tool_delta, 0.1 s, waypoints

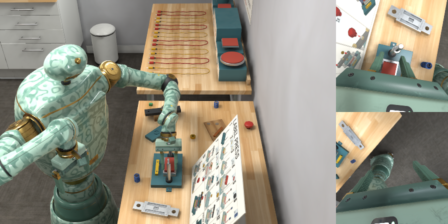R -344 1004 954, 0 100 0, -55 0 -84, 110. L -30 1261 1254, 0 87 -50, -100 2 3, 44. Base. Camera 2147, -2 61 79, 100 3 0

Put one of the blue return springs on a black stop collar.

R500500499 L487460401523500458500 B500500501
